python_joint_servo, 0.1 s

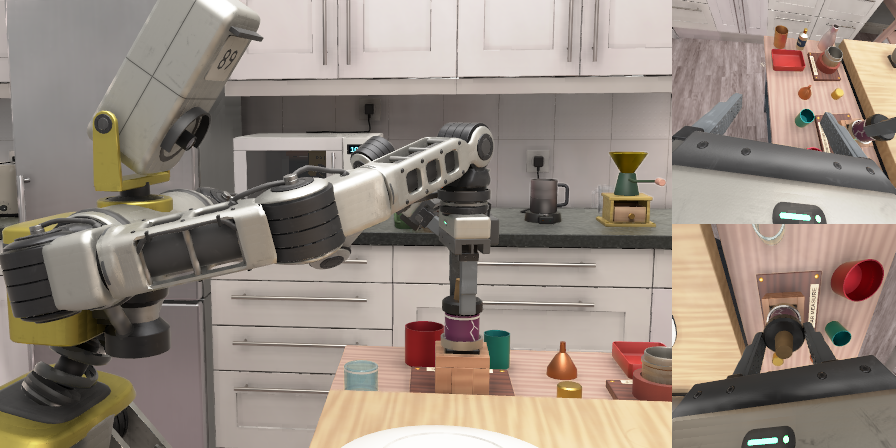R joints 102 -7 -80 52 -86 104 -137, 490 67 133, 0 0 -100, -31 95 0, 53. L joints 52 61 -21 128 -121 89 38, 480 277 180, 79 -10 -61, -12 -99 0, 110. Torso joints 224. Base. Camera 600 -1003 397, -26 96 -15, 97 26 -1
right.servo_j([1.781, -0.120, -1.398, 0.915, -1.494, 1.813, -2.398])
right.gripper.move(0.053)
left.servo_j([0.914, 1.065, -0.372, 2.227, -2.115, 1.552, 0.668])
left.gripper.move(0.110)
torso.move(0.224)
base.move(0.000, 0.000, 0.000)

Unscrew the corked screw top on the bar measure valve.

right.servo_j([1.779, -0.121, -1.390, 0.914, -1.500, 1.818, -2.869])
right.gripper.move(0.043)
